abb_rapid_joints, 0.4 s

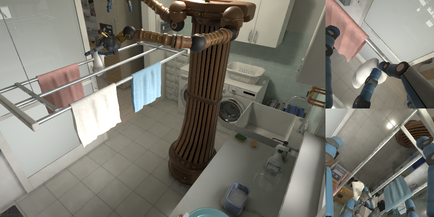R joints 82 120 -59 93 125 -115 -63, 517 -481 1922, 0 0 -100, 0 100 0, 195, tips 0 -110 179, 109 0 179, 0 109 179, -109 0 179. L joints 2 92 -81 60 -72 41 -31, 852 -355 1710, 24 -83 -50, 0 -51 86, 0, tips 0 12 181, 116 0 177, 1 -6 180, -116 0 177. Torso joints 792. Camera 1679 827 2177, -65 -51 -56, -61 79 0
T_ROB_R: MoveAbsJ [81.9,119.7,-58.8,92.5,124.6,-115.3,-62.9], vmax, fine, tool0;
T_ROB_R: g_MoveTo 195.4;
T_ROB_R: Set_thumb [0.0,-109.6,178.9];
T_ROB_R: Set_index [109.4,0.0,179.0];
T_ROB_R: Set_middle [0.0,109.4,179.0];
T_ROB_R: Set_ring [-109.4,0.0,179.0];
T_ROB_L: MoveAbsJ [1.7,92.1,-81.0,60.3,-72.1,41.2,-31.5], vmax, fine, tool0;
T_ROB_L: g_MoveTo 0.0;
T_ROB_L: Set_thumb [0.0,11.8,180.5];
T_ROB_L: Set_index [115.5,0.0,177.0];
T_ROB_L: Set_middle [1.4,-6.2,180.1];
T_ROB_L: Set_ring [-115.7,0.0,177.1];
Set_torso [792.1];

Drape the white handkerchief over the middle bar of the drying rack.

T_ROB_R: MoveAbsJ [81.9,119.7,-58.8,92.5,124.5,-115.3,-63.0], vmax, fine, tool0;
T_ROB_L: MoveAbsJ [3.7,94.2,-81.6,58.8,-69.7,52.1,-35.6], vmax, fine, tool0;
T_ROB_L: Set_thumb [0.0,-16.9,161.3];
T_ROB_L: Set_index [116.5,0.0,177.1];
T_ROB_L: Set_middle [-0.1,31.0,151.5];
T_ROB_L: Set_ring [-116.1,0.0,176.3];
